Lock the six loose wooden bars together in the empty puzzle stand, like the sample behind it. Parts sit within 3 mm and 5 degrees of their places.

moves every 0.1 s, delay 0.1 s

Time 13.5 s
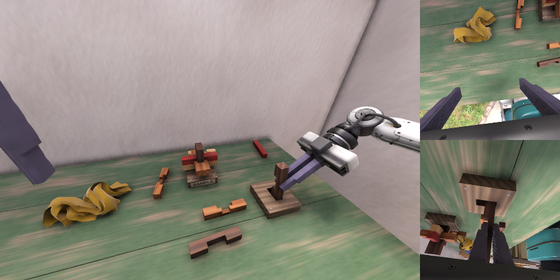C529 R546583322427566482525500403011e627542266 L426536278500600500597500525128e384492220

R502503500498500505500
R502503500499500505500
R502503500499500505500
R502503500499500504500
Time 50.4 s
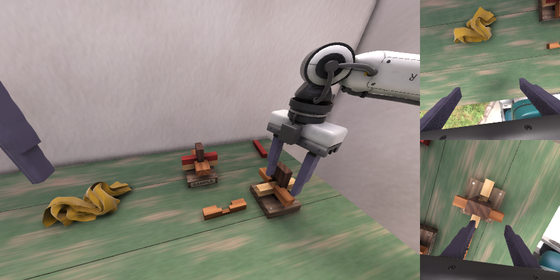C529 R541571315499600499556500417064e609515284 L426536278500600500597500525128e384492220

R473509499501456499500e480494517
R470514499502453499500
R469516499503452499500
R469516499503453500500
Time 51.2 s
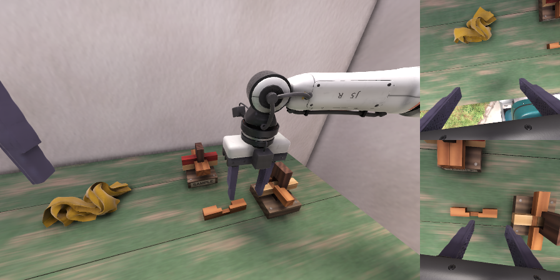C529 R518585314499600505596499526067e592515298 L426536278500600500597500525128e384492220

R498509501
R500504500500500501500
R500501500
hold
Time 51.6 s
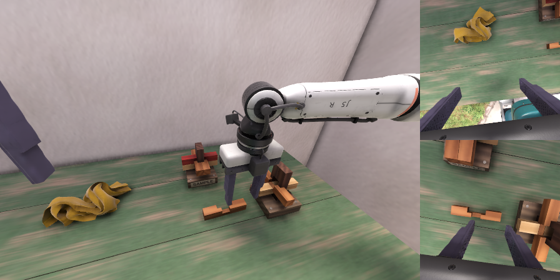C529 R517586314499600505596500527067e592516298 L426536278500600500597500525128e384492220

hold
R500507500
R500516501
R500524501
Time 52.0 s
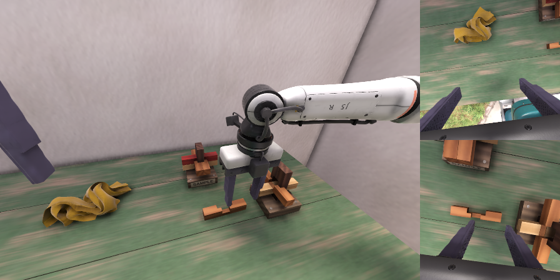C529 R517590314498600505596500527067e592518299 L426536278500600500597500525128e384492220

R500529501500501500500
R500524501
R500515501
R500507501
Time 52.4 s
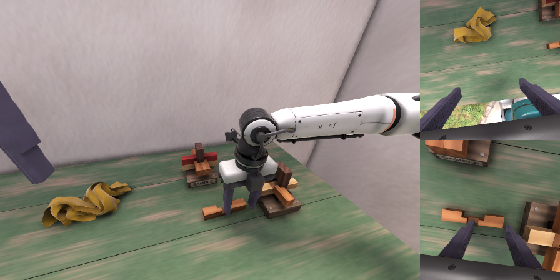C529 R517600315499600505597500526067e592522301 L426536278500600500597500525128e384492220

hold
hold
R500500499500500500460
R500500500500500500460
R500500500500500500460
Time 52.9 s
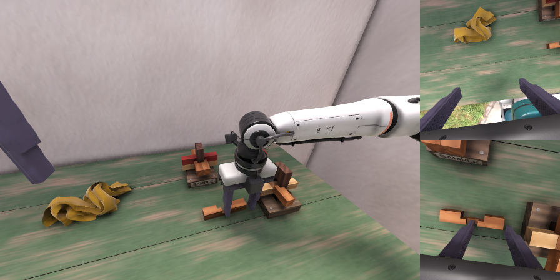C529 R517600315499600505597500526054e592522301 L426536278500600500597500525128e384492220

R500500500500500500460
R500500500500500500490
R500500500500500500490
R500500500500500500490
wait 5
R500493500500497500500
R500485500500494500500
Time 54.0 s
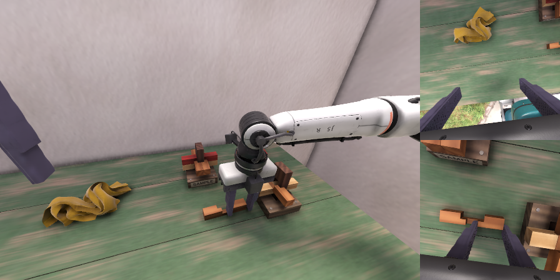C529 R517600315499600505596500527053e592522301 L426536278500600500597500525128e384492220

R502473499500490500500
R506465497500486500500e508487490
R517462493500483500500
R529463487500482500500
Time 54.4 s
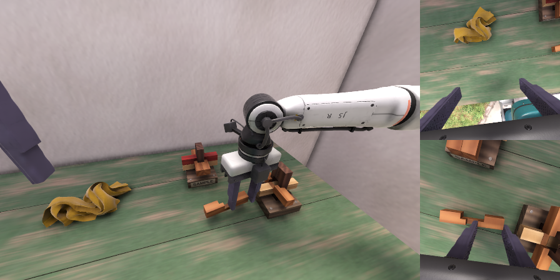C529 R521585313497600505588500547053e597518296 L426536278500600500597500525128e384492220

R540466482500481500500
R547468479499480499500
R551471484499477499500
R552475493499474499500
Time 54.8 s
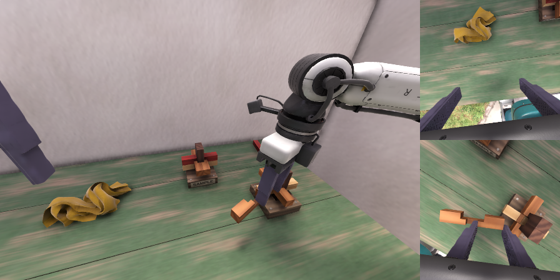C529 R537573306495600504573500568053e613523283 L426536278500600500597500525128e384492220

R553481507499469499500
R551487520500465498500
R542497533500465498500
R531507544500468499500e500505502
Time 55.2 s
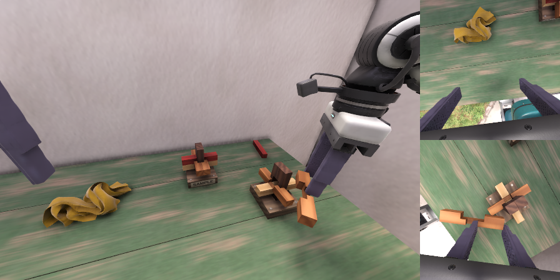C529 R559565311494600502533500594053e621531275 L426536279500600500597500525128e384492220

R518516552500472499500e493499511
R507521555501475499500e486496520
R498524549502479499500e483496523
R491524538502482499500
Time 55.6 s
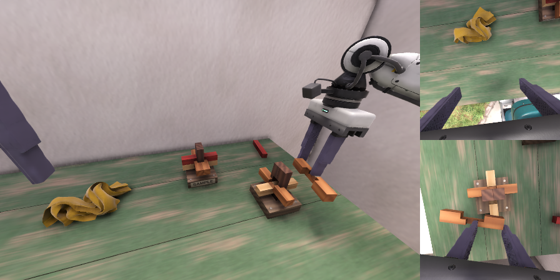C529 R566572332494600498492501600053e616530282 L426536278500600500597500525128e384492220

R483520521501485500500
R478517506501488500500
R480512499501492500500
R486508498500495500500
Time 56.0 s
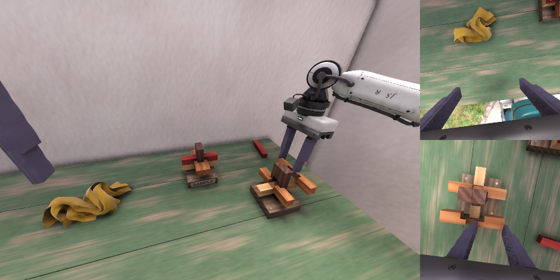C529 R558580339495600499471500596053e612530288 L426536278500600500597500525128e384492220

R493504499
hold
hold
hold
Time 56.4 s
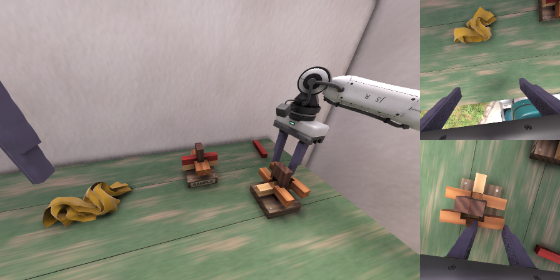C529 R555581339495600498468500595053e611530289 L426536278500600500597500525128e384492220

R499500500
R497500499
R495500498
R495500498
R496500498
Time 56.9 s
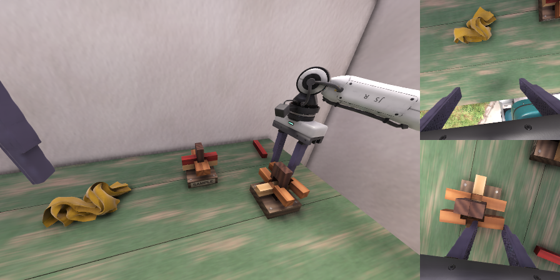C529 R554581339495600498469500595053e610530289 L426536278500600500597500525128e384492220

R498500498
R498500498500501500500
R498500498500503500500
R497500498500505500500
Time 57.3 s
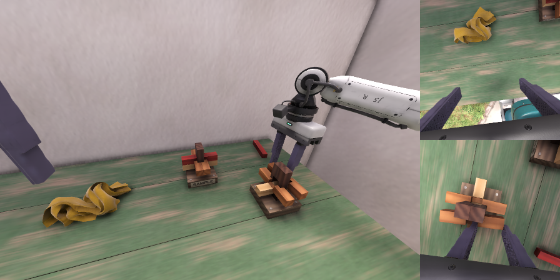C529 R553581338495600498470500595053e610530289 L426536278500600500597500525128e384492220

R496500498500505501500
R497502498500504501500
R499504499500502500500
R500505500
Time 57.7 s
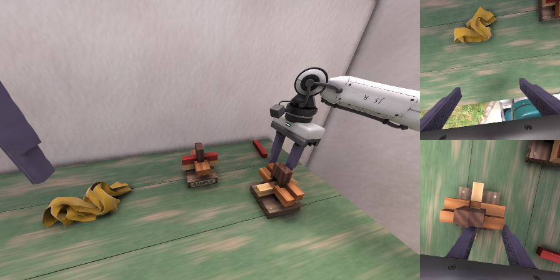C529 R552582337494600499476500597053e611530289 L426536278500600500597500525128e384492220

R500505500
R500506500
R500506500
R500504500
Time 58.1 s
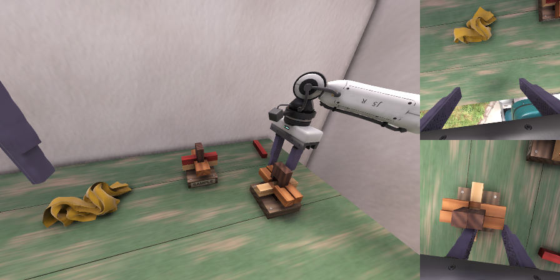C529 R552584337495600499476500597053e611531289 L426536278500600500597500525128e384492220

R500502500
hold
hold
R500501500500500500511
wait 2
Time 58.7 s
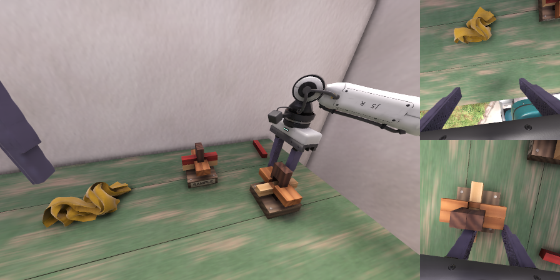C529 R552585337495600499476500597053e611531289 L426536278500600500597500525128e384492220

hold
R500496500
R500490500
R501481501
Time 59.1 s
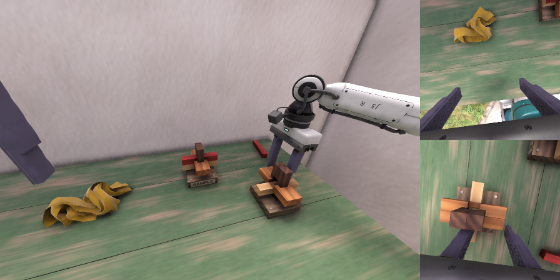C529 R552584337495600499476500597064e611530289 L426536278500600500597500525128e384492220

R502472501500501500500e496488500
R502470505500506502500e496488500
R502477512500515504500e497492500
R503490521500526507491
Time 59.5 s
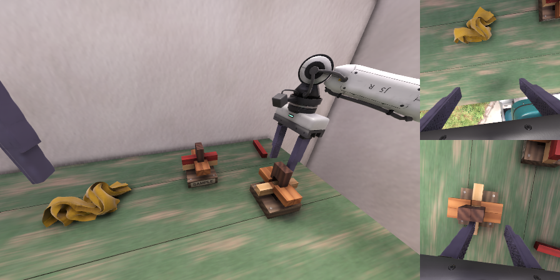C529 R552573339492600499483499599064e609526289 L426536279500600500597500525128e384492220

R504504531500537510500
R504513537502544512500
R505516540505547511500
R506516542507547511500
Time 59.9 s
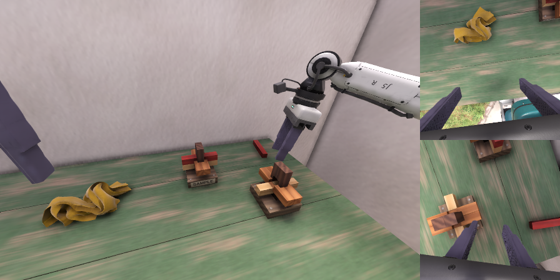C529 R554575355479597512548500588055e611530288 L426536278500600500597500525128e384492220

R507516543509547510500e508506493
R509517542510547508500
R510515541512546506500
R509516537511539504500
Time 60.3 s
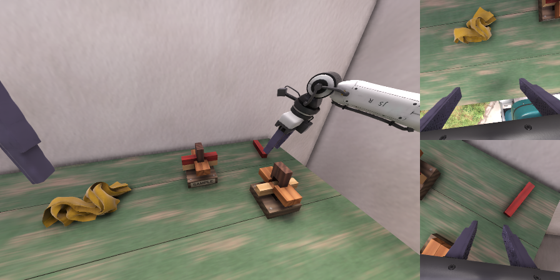C529 R558582371483592536590500543055e613532287 L426536278500600500597500525128e384492220

R506517530509529502500
R504515521506518501500
R502511511503508500500
R500506505
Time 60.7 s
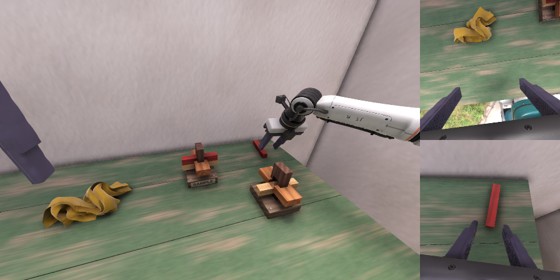C529 R560589382497587549600500506055e610533291 L426536278500600500597500525128e384492220

hold
hold
hold
R500506504
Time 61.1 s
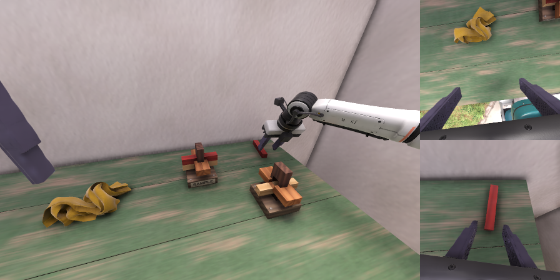C529 R560590383497587550600500506055e609533291 L426536278500600500597500525128e384492220

R500514508
R499522512
R498525514e491504509
R499520512
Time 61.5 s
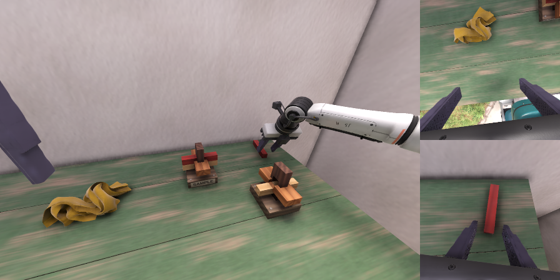C529 R560597387497587550600500506055e607535294 L426536278500600500597500525128e384492220

R499512508
R500506504
hold
hold
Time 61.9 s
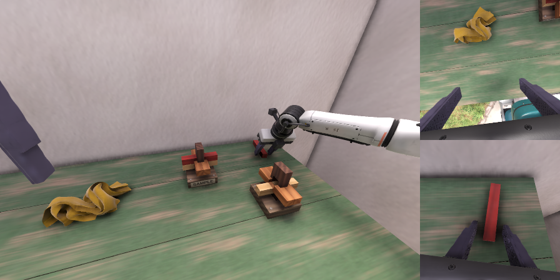C529 R560602390497587550600500506055e605536296 L426536278500600500597500525128e384492220

R500500499500500500460
R500500500500500500460
R500500500500500500460
hold
R500500500500500500468
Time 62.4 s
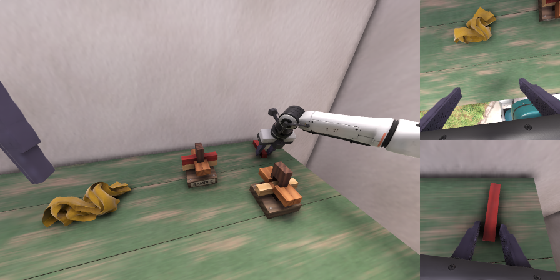C529 R560602390497587550600500506023e605536296 L426536278500600500597500525128e384492220

hold
hold
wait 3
R500494499500499500500
R501487498500497500500
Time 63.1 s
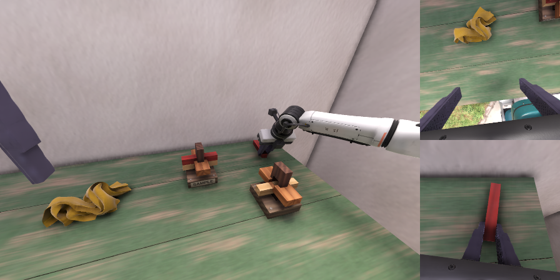C529 R560601390497587550600500507023e605536295 L426536278500600500597500525128e384492220

R504480490500489500500
R508477481499479500500
R513479470499467500500
R517484460498458499500
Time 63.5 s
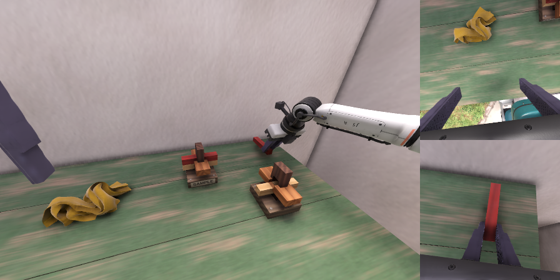C529 R563592382482587546593500536023e614536287 L426536278500600500597500525128e384492220

R519486456498454499500
R520486454498452499500
R522487452498451499500
R523487450498450498500
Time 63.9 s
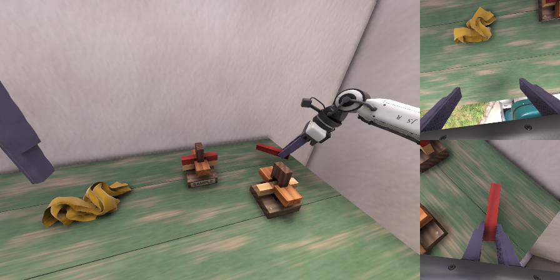C529 R572586362459588522547499588023e622540276 L426536278500600500597500525128e384492220

R524487450499450498500e501496497
R523487451499452498500e499495501
R516490459499460498500e498495502
R507496469499471498500
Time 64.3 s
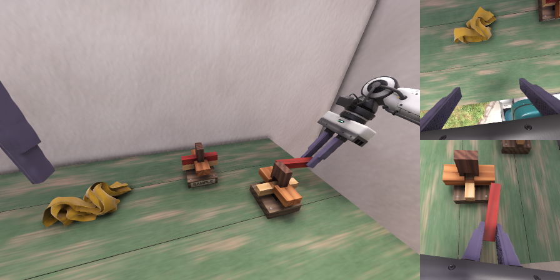C529 R581580342456589492480499598023e622538275 L426536278500600500597500525128e384492220

R499500481499483498500
R495502491
R495501497
R498500499500500501500
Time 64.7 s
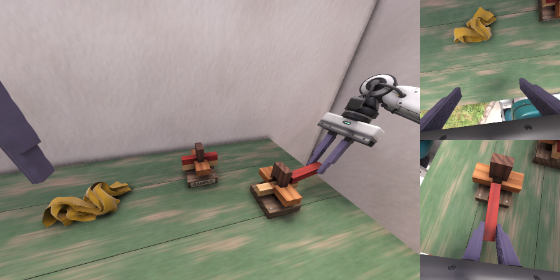C529 R580581337459590485466500594023e622538275 L426536278500600500597500525128e384492220

R500500500
hold
hold
R498500500
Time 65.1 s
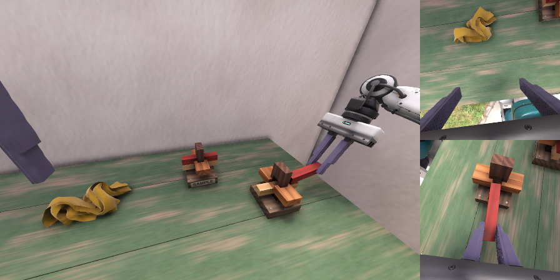C529 R580581337459590485465499594023e622538275 L426536278500600500597500525128e384492220

R496500499
R495501498
R495501498
R496501500
